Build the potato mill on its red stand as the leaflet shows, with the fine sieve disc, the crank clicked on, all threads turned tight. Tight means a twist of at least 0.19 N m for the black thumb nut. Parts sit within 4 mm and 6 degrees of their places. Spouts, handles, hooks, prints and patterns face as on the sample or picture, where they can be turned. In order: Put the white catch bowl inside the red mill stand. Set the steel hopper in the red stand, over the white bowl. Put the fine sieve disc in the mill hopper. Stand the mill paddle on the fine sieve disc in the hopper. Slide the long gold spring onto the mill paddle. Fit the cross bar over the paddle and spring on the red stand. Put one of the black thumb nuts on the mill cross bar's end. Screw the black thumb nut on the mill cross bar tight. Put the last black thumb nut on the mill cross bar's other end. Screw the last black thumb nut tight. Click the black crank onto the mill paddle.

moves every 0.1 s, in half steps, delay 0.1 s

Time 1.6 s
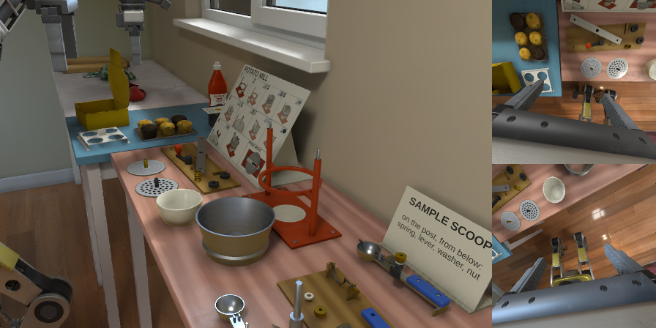C522 R426532441500600500521500402110e410490371 L428551553500600500521500402110e357498565

hold
B502500504
B505500516
B511500531
L500502502 B516501545
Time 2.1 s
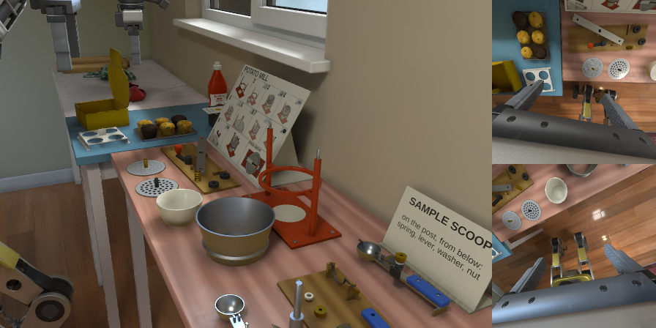C522 R427532444500600500524500403110e413490373 L427551555500600500524500403110e356498565

R502500502 L500502502 B520501557
L498500502 B523501566
R500500502 B525501571
L500500502 B525502571
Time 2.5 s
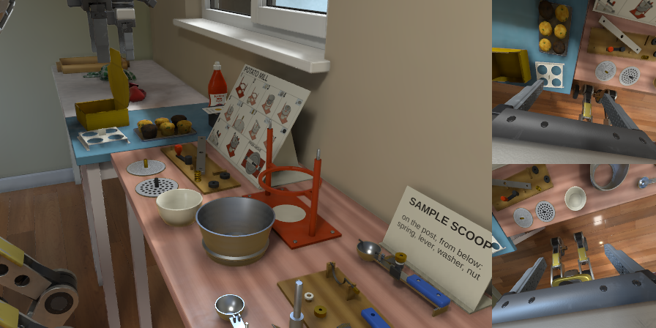C522 R436532462500600500541500409110e432490388 L415551572500600500541500409110e345498569

B524502568
B522502562
B518501553
B514500541
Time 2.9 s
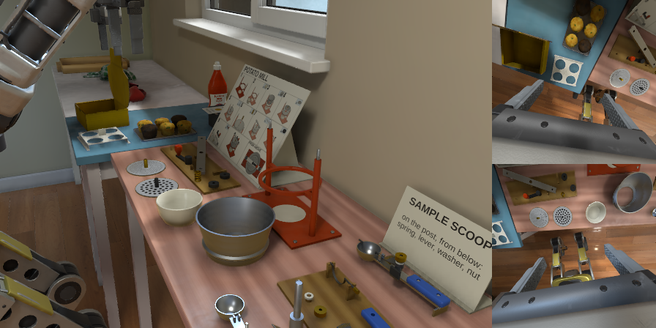C522 R441532484500600500558500419110e453490411 L399551587500600500558500419110e330498570

L500498498 B509500526
L502500498 B504500511
R500500496 L502500498
hold
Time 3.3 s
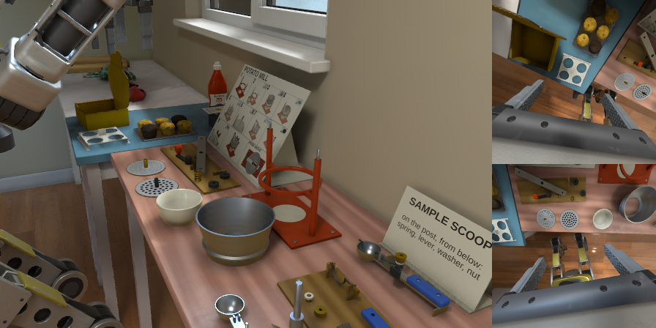C522 R442532491500600500563500423110e460490422 L393551592500600500563500423110e324498570

hold
R500500502
hold
hold
hold
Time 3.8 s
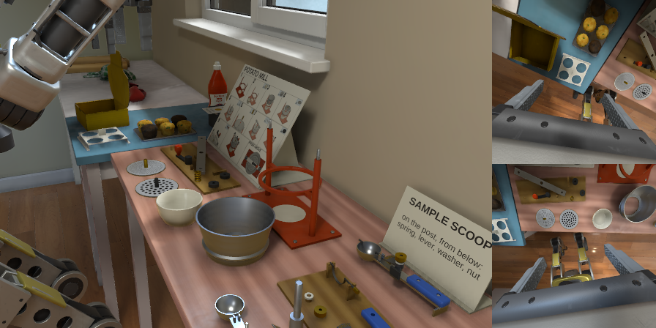C522 R442532491500600500563500423110e460490422 L394551591500600500563500423110e325498570

R505510494500504500500 L494500503500498500500
R509522489500510500500 L483498506
R518542480500522500500 L469496513500494500500
R525562472500534500460 L454496519500490500500
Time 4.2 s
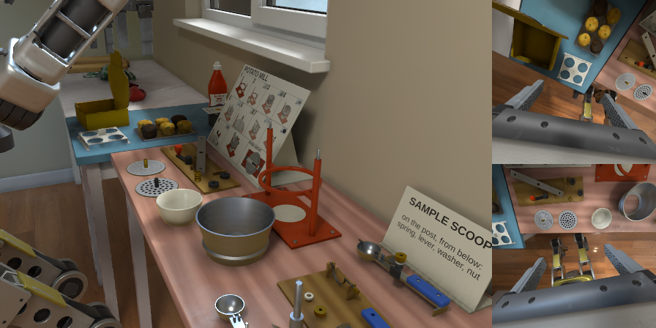C522 R444536489500600500559500419110e461491420 L391551592500600500564500423110e323498570

R532578465500544500460e516526457 L439494528500488500500
R534588459500548500460e515530453 L430492531500488500500
R537590458500550500475e515534453 L433494529500488500500
R536590459500552500500e514538457 L443496524500488502500
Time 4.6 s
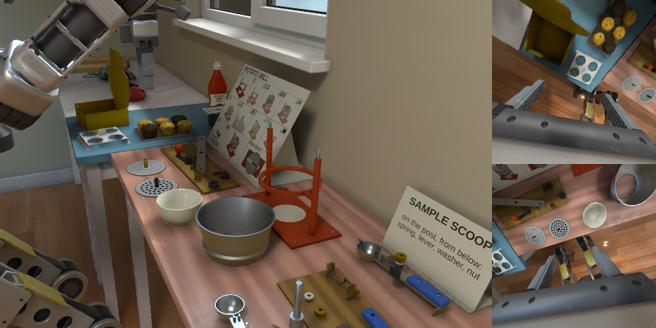C522 R450553481500600500530500405054e464497412 L378549598501600500571500429110e313502570

R536590459500552500500e514540459 L458496518500490502500
R536590459500550500500e520554460 L473496513
R539590458500550500500e524570460 L485498509500498500500
R538592460500550500500e522580460 L494500503
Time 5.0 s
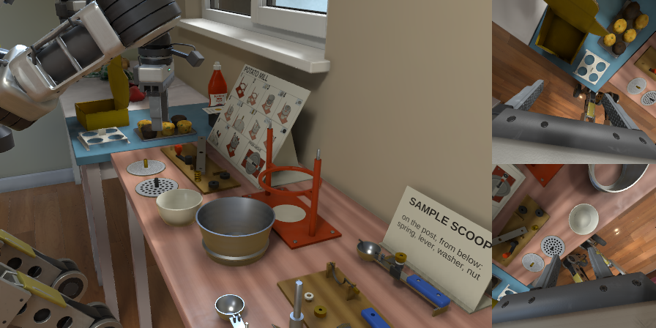C522 R458573472500600500492500400052e468507403 L370549602500600500575500434110e307506570

R534592461498548500500e518582462
R532592465498544500500e513580467
R523586472500532498500e507562475
R516576482500518498500e503540486 L500500500
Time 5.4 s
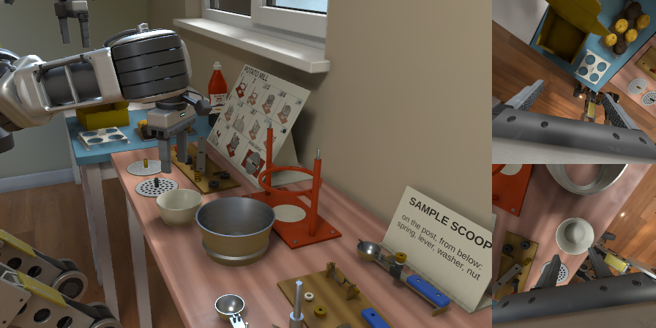C522 R466593464499600500459499409052e472524394 L369548602500600500575500434110e306507569

R507554491500508500500e503526494
R504534498e504518500
R502518500e504516502
R500508500
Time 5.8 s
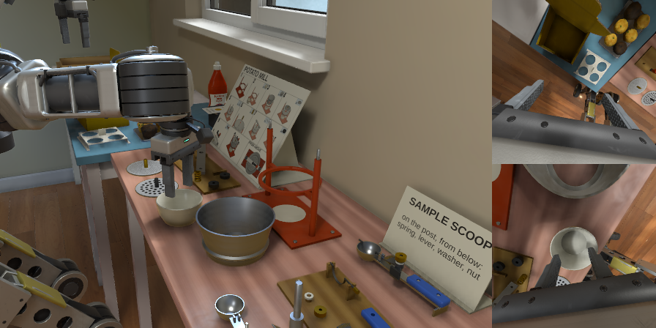C522 R467603463500600500453500412052e473531393 L369548602500600500575500434110e306507569

R500502500
hold
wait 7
R500508500
R500516500
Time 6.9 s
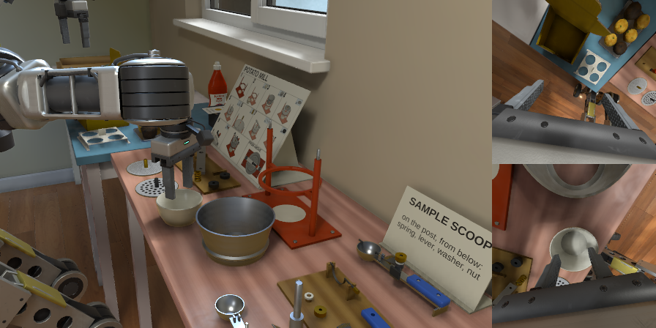C522 R467604463500600500454500411052e473532393 L369549602500600500575500434110e306506570

R500528500
R498534500
R498532500
R500522500
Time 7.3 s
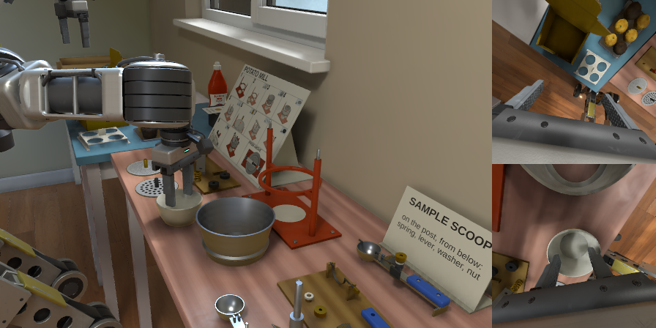C522 R467609463500600500454500411052e474534394 L369549602500600500575500434110e306506570

R502514500500500498500
R500508500500500498518
hold
hold
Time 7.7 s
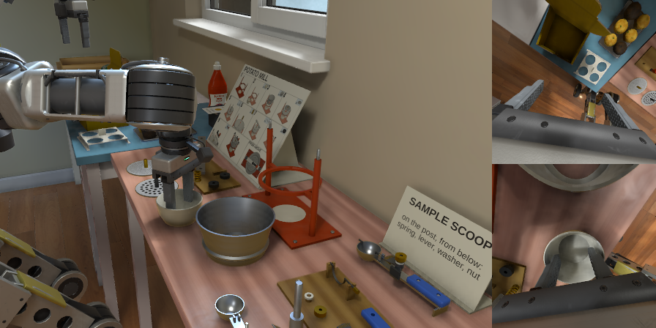C522 R467613463500600500454500411063e475535395 L369548602500600500575500434110e306506570

hold
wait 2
R500488500
R502474500
R510452503
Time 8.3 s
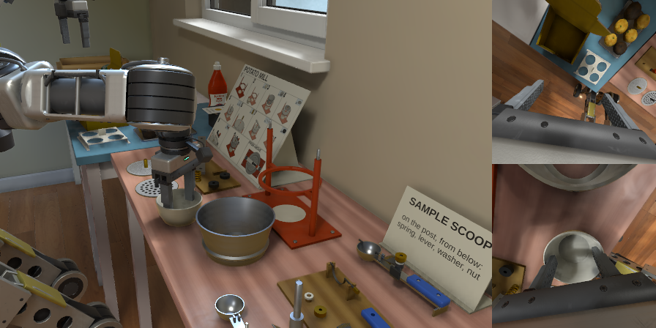C522 R467612463500600500454500411066e474535395 L369549602500600500575500434110e306506570

R522434502
R544426504
R564428505
R582440506
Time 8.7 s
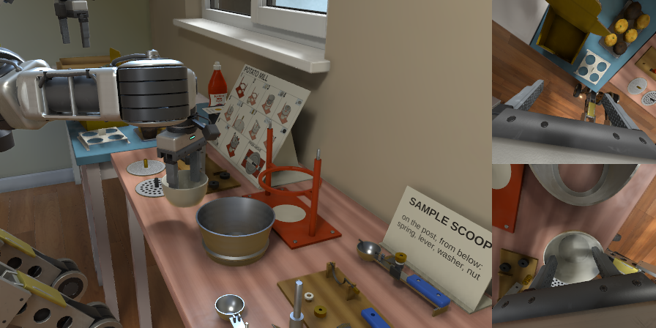C522 R472599463501600500454500411066e473532392 L369548602500600500575500434110e306506570

R592452509e503476514
R597460510
R600464508
R600468508
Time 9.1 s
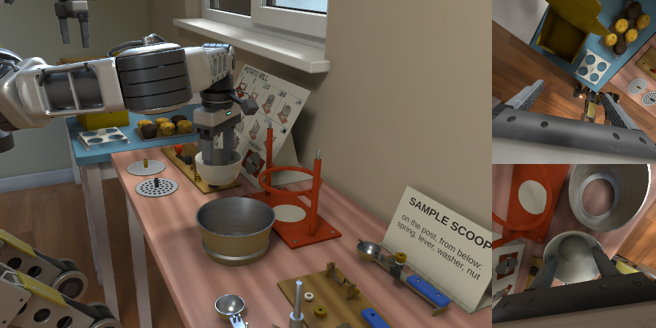C522 R491588465500600500454500411066e473528395 L369549602500600500575500434110e306507570

R600470508
R600472508
R598478508
R582500506
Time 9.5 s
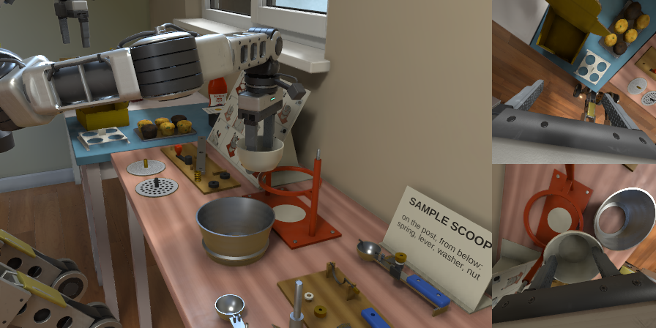C522 R512581467500600500454500411066e476525404 L369548602500600500575500434110e306507569

R562522506
R536530504
R514526501
R502516498
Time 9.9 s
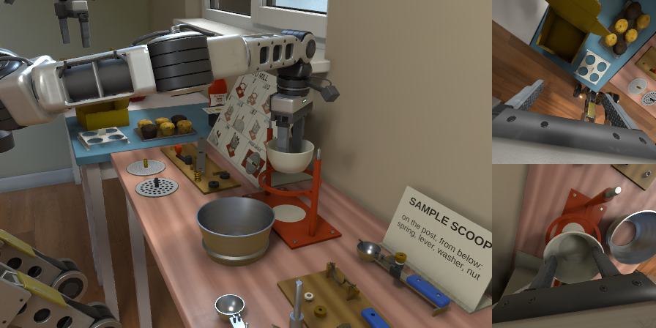C522 R526584468500600500454500411066e479527413 L369549602500600500575500434110e306507569

R500510498
R500504500
hold
hold
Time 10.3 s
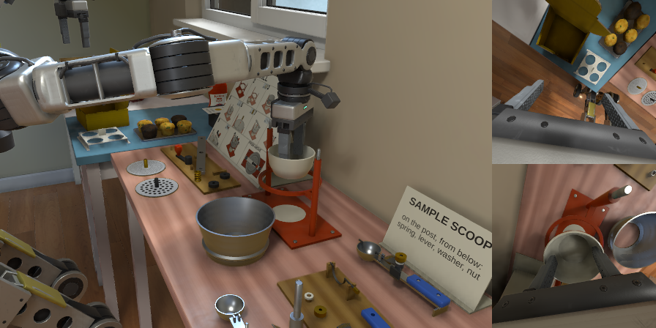C522 R526586468500600500454500411066e479528413 L369548602500600500575500434110e306507569

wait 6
R500508500
R500520500
R500538500
R502552498e502512502
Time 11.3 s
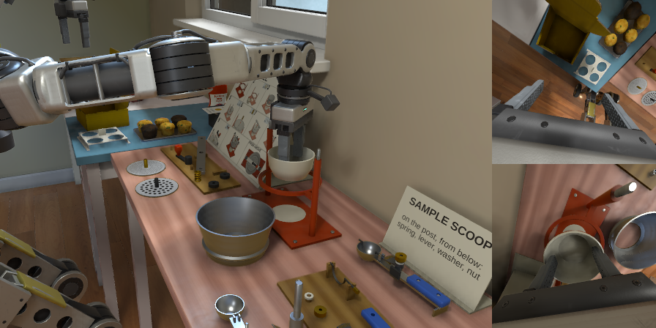C522 R526588468500600500454500411066e479529413 L369549602500600500575500434110e306507569

R500568498
R500574500502500500500
R500568500
R500552498
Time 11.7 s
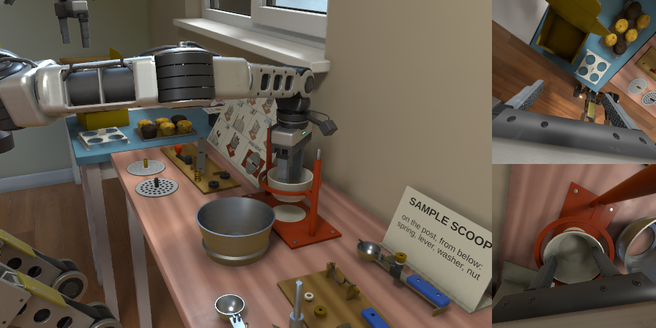C522 R526602468500600500454500411066e480533414 L369549602500600500575500434110e306507569

R500536500
R500524500
R500512500
R500506500
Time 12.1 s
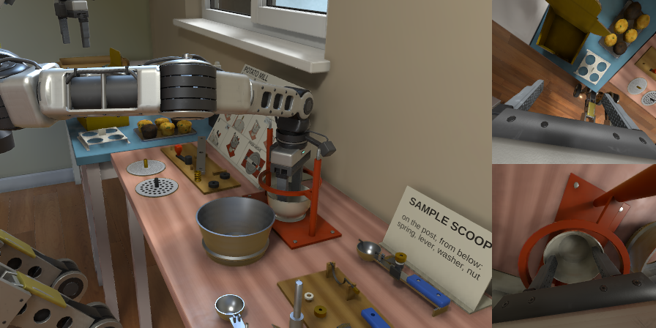C522 R526611467500600501454501411066e481537415 L369548602500600500575500434110e306507569

hold
hold
R500504500500500500490
R500500500500500500490
R500490500
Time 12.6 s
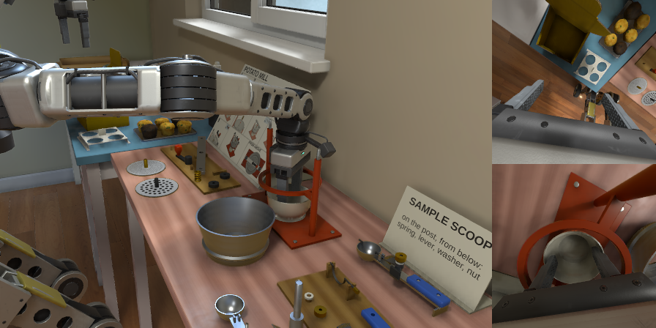C522 R526611468500600500454500411056e481537415 L369549602500600500575500434110e306507569

R500472500
R498448498
R494428495500504500500
R476420483504516498497
